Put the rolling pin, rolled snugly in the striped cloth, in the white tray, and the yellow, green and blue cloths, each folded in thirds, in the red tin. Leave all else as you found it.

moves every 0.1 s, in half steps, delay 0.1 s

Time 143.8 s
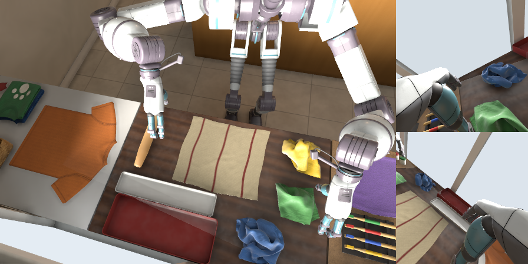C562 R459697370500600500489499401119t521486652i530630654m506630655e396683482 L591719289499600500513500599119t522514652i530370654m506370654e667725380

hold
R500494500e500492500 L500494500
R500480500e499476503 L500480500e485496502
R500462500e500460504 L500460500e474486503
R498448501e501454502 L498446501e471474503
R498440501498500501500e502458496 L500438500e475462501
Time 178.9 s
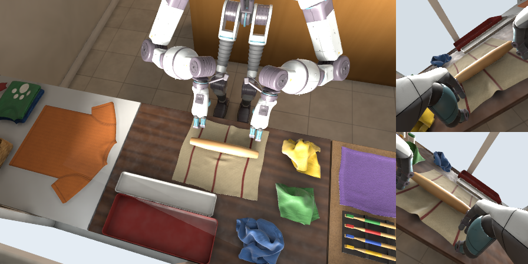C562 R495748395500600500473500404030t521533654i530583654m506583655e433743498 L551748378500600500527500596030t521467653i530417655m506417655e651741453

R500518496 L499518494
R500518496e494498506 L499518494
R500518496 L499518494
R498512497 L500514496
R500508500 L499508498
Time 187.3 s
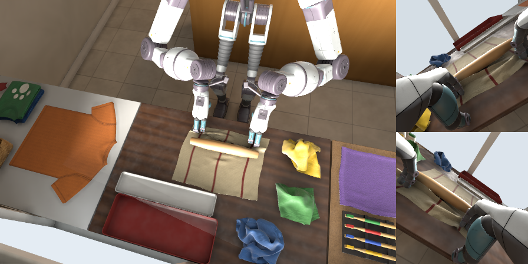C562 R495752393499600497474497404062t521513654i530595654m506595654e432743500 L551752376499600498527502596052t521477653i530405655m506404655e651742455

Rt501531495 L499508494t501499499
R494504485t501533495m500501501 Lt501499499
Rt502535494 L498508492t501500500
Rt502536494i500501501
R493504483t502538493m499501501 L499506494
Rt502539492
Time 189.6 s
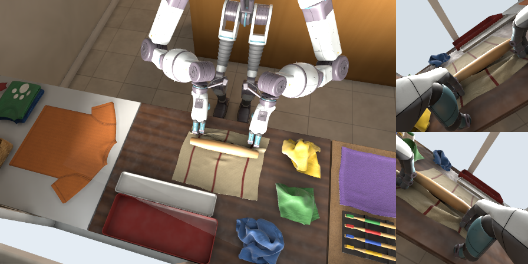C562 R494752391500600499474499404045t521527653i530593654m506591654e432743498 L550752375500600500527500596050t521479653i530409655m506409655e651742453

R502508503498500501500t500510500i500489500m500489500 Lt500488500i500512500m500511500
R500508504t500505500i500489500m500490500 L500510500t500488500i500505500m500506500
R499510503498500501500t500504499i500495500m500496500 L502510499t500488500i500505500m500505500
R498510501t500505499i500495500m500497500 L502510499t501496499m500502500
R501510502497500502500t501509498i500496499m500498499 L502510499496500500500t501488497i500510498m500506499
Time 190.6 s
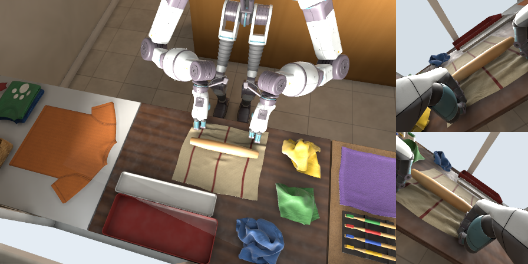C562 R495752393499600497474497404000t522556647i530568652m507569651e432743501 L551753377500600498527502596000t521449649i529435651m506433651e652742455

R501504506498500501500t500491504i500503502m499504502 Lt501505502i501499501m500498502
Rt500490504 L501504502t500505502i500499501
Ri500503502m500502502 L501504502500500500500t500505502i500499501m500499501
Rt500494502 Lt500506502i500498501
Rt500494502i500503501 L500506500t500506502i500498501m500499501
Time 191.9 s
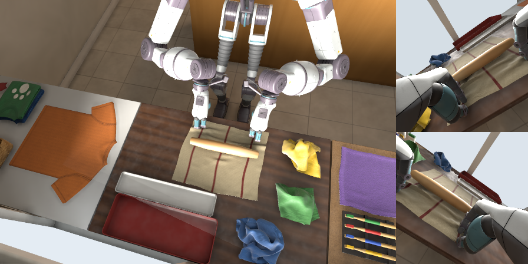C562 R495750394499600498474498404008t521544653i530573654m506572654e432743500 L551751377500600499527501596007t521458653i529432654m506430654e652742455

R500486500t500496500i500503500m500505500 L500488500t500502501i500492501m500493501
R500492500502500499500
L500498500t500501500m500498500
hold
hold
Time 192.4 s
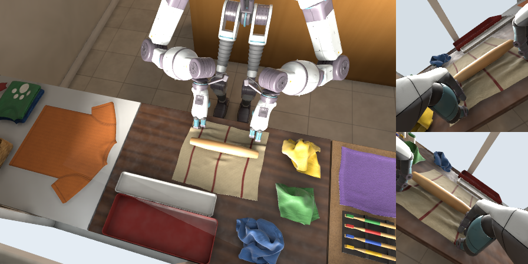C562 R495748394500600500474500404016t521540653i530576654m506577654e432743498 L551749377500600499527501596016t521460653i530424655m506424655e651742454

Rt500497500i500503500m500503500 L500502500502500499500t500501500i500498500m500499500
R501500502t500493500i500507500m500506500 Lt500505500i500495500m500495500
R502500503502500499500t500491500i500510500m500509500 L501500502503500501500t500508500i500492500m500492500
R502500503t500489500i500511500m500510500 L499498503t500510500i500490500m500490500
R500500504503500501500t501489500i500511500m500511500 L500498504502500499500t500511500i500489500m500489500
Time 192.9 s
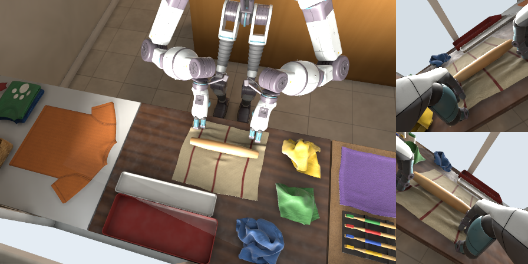C562 R495748394501600501474501404031t521532653i530584654m506584654e433743498 L551749377500600501527499596028t521466653i530418655m506418655e651742453

R500498504503500501500t501489500i500511500m500511500 L500500504502500499500t500511500i500489500m500489500
R501498506t500490500i500509500m500509500 L502500503t500511500i500489500m500489500
R503498505502500499500t500494500 L502498503502500499500
R501498506503500498500 L502498503503500498500
L499498503
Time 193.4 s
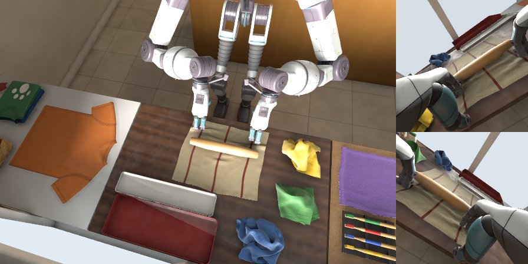C562 R496748396501600502474502404059t521518653i530598654m506598654e433743498 L552749378501600502527498596058t521481653i530403655m506402655e651742453

R500500504 L499500503503500501500
R502500503503500501500 L502500503503500501500
R503498505 L502500503
R502498503502500499500 L501498502502500499500
R502500503502500499500
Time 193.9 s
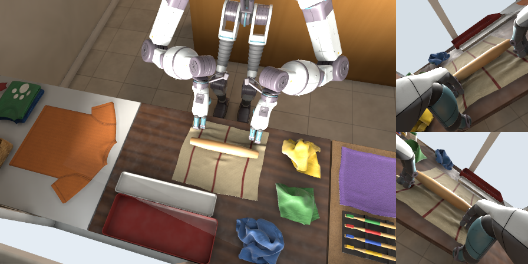C562 R496748397501600504474505404059t521518653i530598654m506598654e433743497 L552749379501600504527496596059t521482653i530402655m506402655e650742453

R499500503e495496496 L501500502502500499500
hold
L500500500
hold
hold
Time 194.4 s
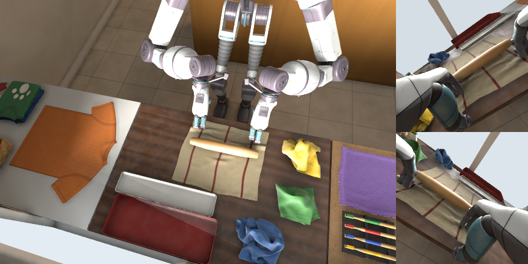C562 R496748397501600505474505404059t521518653i530598654m506598654e432743497 L552749379501600505527495596059t521482653i530402655m506402655e650742452

hold
R500504500 L500504500
R500510500 L500510500
R499514498 L500514500
R499516498 L499514498
R500514500 L501512497
R500512500 L499510498e505496501
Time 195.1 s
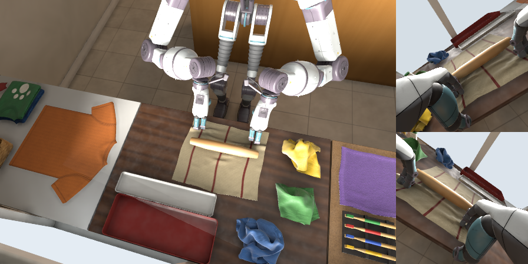C562 R496750397501600505474505404059t521518653i530598654m506598654e433743499 L552751379501600505527495596059t521482653i530402655m506402655e651742453

L500506500
hold
hold
R502504503 L502504503
R502504508 L502504508
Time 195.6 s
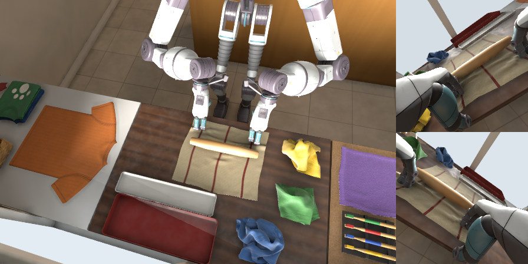C562 R496751397501600505474505404059t521518653i530598654m506598654e433743499 L552752379501600504527495596059t521482653i529402655m506402655e652742454

R504504511500500500500 L504504514500500500500i501500499
R504504514 L505506516
R504504514500500500500 L506504518500500500500
R505504516 L506504518500498500500
R505504516498500501500 L505504520
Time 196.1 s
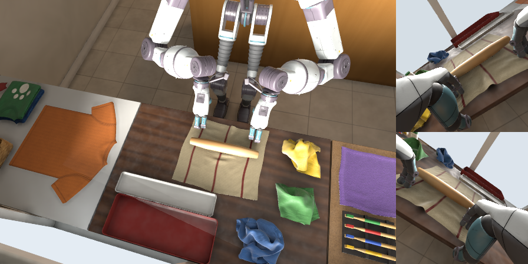C562 R497751399501600503474504404060t521518653i530599654m506598654e432743501 L552752382501600503527496596060t521482653i530402654m506401654e653742456

R505504516 L505504520498500501500i499500501
R505504516498500501500 L507504519
R505506516497500502500i500498500 L506506518496500500500
R505506516495500503500 L505506516494500501500i500502500
R505508516490500503500 L505508516490500503500
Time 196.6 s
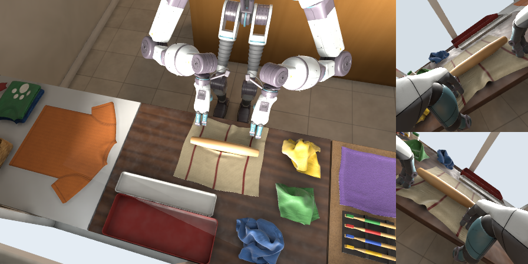C562 R498751403500600500473500404061t521518653i530600654m506598654e432744506 L554752387500600500527500596061t521482653i530400655m506401655e657742462

R505510516486500504500i500497500 L506510518488500503500m500501500
R504512519482500506500 L505510520484500505500i500503500
R504512519481500507500e485496546 L505512520480500505500
R506514518478500506500 L506514518478500506500
R505514516478500506500 L505514516476500507500m500502500
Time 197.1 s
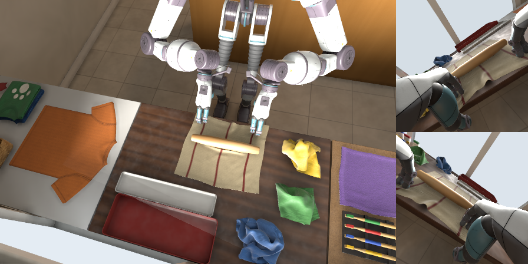C562 R498753406496599485474485405060t521518653i530598655m506599654e429744517 L555754390496599485527515595060t521482653i530402655m506401655e663741474

R505514516478500506500i500498501m499499501 L505514516476500507500i500502499
R504514514478500506500 L503514517476500507500i500501499
R503516512478500506500 L504512514478500506500e521492557
R502516511478500506500m500497500 L503512512478500506500i500499501e519492556
R503516510476500507500i500499499 L502514511476500507500i500498501
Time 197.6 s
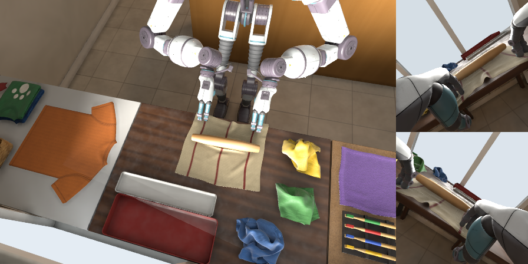C562 R499755408491594468475466409061t521518653i530597656m505601655e428743527 L555756392491594468525534591059t521482653i530404654m506401655e668739486

R503516510476500507500m500496499 L502514511474500508500
R502516511473500506500e496494546 L502514511474500508500m500503499
R502516511473500506500m500496499 L503514510474502508500
R503516510473500506500m500496499 L501514509474502508500
R502516508476500507500i499500500 L502514508474500508500
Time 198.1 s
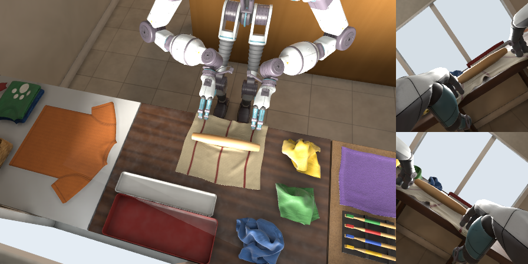C562 R499757410486584448477446419060t521518653i530597655m505599655e428742538 L556758394486585449522553582060t521482653i530402655m506402654e670738502

R502516508476500507500m501496499 L501512509474500508500e475506577
R501514506478500506500 L501512506476500507500e474504571
R503514505480500505500i500499500 L501510506480500505500
R502512503484500505500m500497500 L500510504484500505500
R502510503489498504500i501499500 L500508504488500503500m499500501
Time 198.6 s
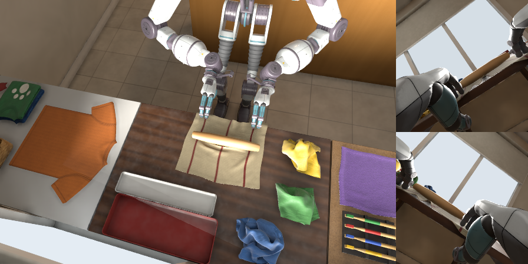C562 R500759411481571432481430431060t521518653i529599655m506598654e430742546 L556760395481571433519570569059t521482653i530402655m506403654e664739519

R501506502494500501500 L501506502492500502500
hold
R500504500500500500500i500498500 L500502500m500501500
hold
hold
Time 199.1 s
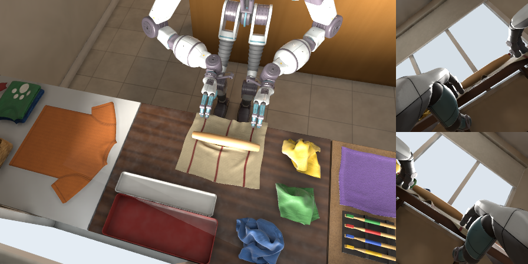C562 R500760411480567428482425436060t521518653i530599655m506598654e430742547 L556761395480567428518575564060t521482653i530401655m505402655e661740525

L500504500
Ri500497499 L500506500i500501499m501501499
L500506500
hold
Li500503500
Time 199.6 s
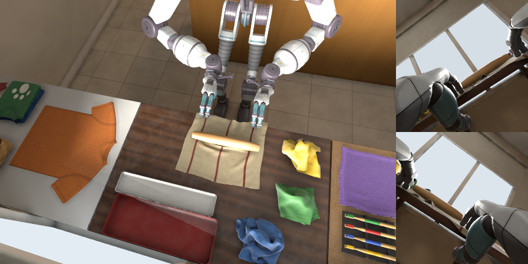C562 R500760411480566428483425436060t521518653i530598654m506598654e430742547 L556761395480567428518575564061t521482653i530400654m506401654e661740525

Ri500498500
Lm500503500
R500504500500500500500t500503501i500496501m500496500 L500504500500500500500t500496500i500504500m500504500
R500504500496500500500t500507500i500493500m500493500 L499504498497500502500t500493500i500507500m500507500
R499504498494500501500t500510500i500490500m500490500 L499502498492500502500t500490500i500510500m500505500
R498504497490500503500t500511500i500496500m500487500 L499502498490500503500t500489500i500500501m500499500
R498504497488500503500t500502500m500498499 L499504498489500502500t500498500i500502500m500502500
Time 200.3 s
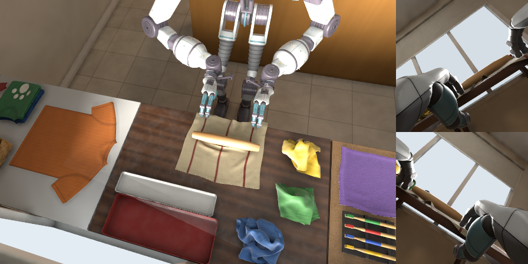C562 R500759410479564426483423439049t522526653i530595655m506594655e431742547 L556761395479563425517577561050t521474653i530404655m506404655e659740527

R499506498488500503500t501510498i500491499m500494498 L500502496488500503500t501491498i500509499m500506499
R498504497488500503500t500506499i500492499 L500500496486500504500t500500499i500505500m500504500e489506509
R499502494488500503500t500506499m500494499 L498500497487500505500t500498500i500507500m500505500
R500502496488500503500t499495501i500501500m500499500 L499502498486500504500t500500501i500505500m500506500
R500502496488500503500t499498501m500497500e499500491 L498500497488500503500t500499501i500507500m500505500e505500485
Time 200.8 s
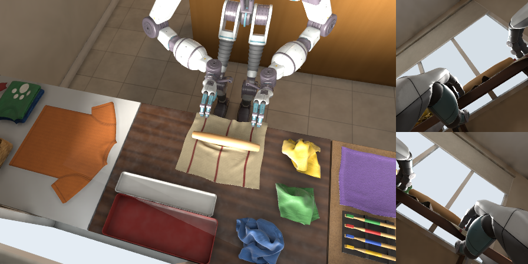C562 R499759409478554419486416448034t522535652i530589654m506589654e431743548 L556761394478554419514584552041t521469653i530408655m506408655e656742530

R500502496489500504500m500496500 L500500496490500503500i500507500m500505500
R498500497490500503500 L499500498492500502500t500499500i500507500m500505500
Rt501504499i500496500m500499500 L499500498494500501500m500505500
Rt502516496i499488498m500496499 Lt501490498i500509498m500503499
Rt500499500i500498500m500497500 Lt499500500i500504499m500502500
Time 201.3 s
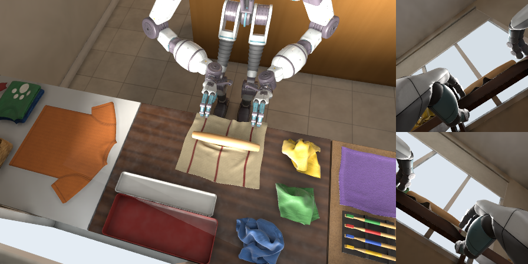C562 R499759408477547415488412454028t522537652i530586654m506586654e431743546 L555760393477547415513588545031t522466653i530414655m506414655e658742526

Rt499495501i500498500 Lt500502500m500503500
Rt499495501m500499500
Rt501510498i500493499m500496499 Lt500502500
Rt500498501i500499501m500498500 Li500504499m500504499
Rt500501500i500498500m500498499
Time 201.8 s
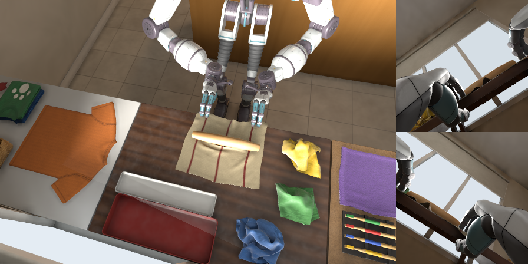C562 R499758408477547415488412455024t522540652i530584654m506584655e431743546 L555760393477547415513588545032t522467653i530415655m506415655e658742526

R499502498t499495501i500499500m500498500 Lt500499500i500503499m500503499
R499500498503500498500t500502501i500496500m500495500 L502502499504500500500t500496500i500502499m500502499
R501498497506500499500t500502501i500495500 L501500497506500499500i500501500
R501496497510500497500t500503501i500494500m500494500 L501496497510500497500t500497500
R500494496511500496500t500503500i500493500m500499500 L500494496512500497500t500497500i499500500m500501500e474506531
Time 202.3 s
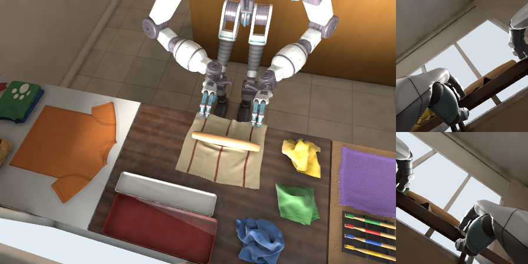C562 R499758408477550416487413452023t522539654i530582655m506582655e431743546 L556759393477550416514587548028t522464653i530415655m506415655e657742528

R498494497514500496500t500501499i500497499m500498499 L500490496514500496500t500497500
R498494497512500497500t500508498i500493498m500495498 L499490498512500497500
R498494497511500498500t500501500i500497499m500497499 L499490498508500498500t499500500i500502500m500501500
R501496497508500498500i500499500m500495500 L499494498506500499500t500492498i500508499m500504499
Rt501506498i500493498m500497499 Lt500499500i501503500m500503500
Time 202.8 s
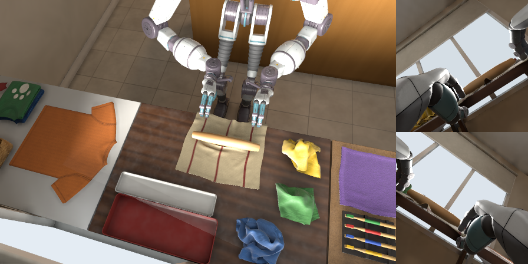C562 R499756408478558421485418444015t522543653i530578655m506578654e431742546 L555758393478558421515582555024t521461653i529416655m506416655e652743533

Rt502518494i499486496m500494498 L500498500502500499500i501504500m500505500e497500502
Rt502520493i499486496m500493497 Lt500502501i500503500m500504500e496500505
Rt501510497i500490497m500496499 Li500504500m500505500
Rt500502499i500494498 Lt500497499i500502499m500502499
Rt499496501i500497499m500499500 Lt501486496i500509497m500505498
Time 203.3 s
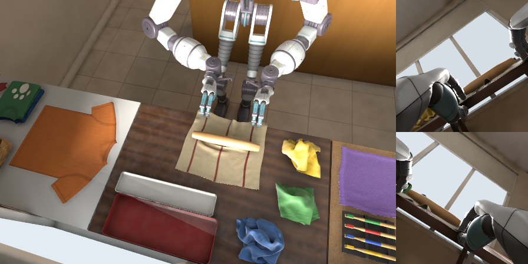C562 R499756408479558422485419444000t523555649i530573654m506574653e431742546 L555757393479559422516581556016t522459653i530422654m506423655e652743533

Rt499493502i500498500m500501500 Lt500501500i500502500m500502500
Lt500497499i500504499m500502499
Lt501493498i500508498m501504499
Rt500498501i500498499
Rt500498501i500499500m500500501
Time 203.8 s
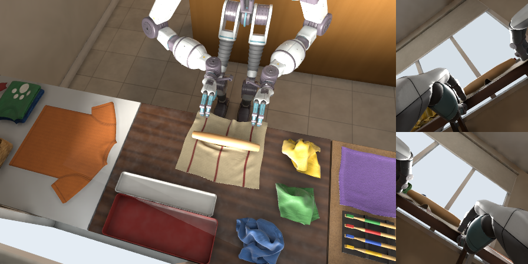C562 R499756408479558422485419444007t522548651i530574654m506575653e431742546 L555757393478558422516581556002t523449650i530426654m506426654e652743533

Rt500498501 Lt500497499i499506498m500503499
Rt500498501i500499500 Lt500499500i499505499
R499502498503500501500t500503499i500496499m500498499 L499504498504500500500t500496499i499507498m500504499
R498500497508502498500t501509498i500492498m500496499 L501502497508500498500t502487495i500513496m500507498
R498498497514502496500t501510497 L501498497514500496500t502481492i500517494m500509497
R498496497518500494500i500492498m500496499 L501498497518500494500
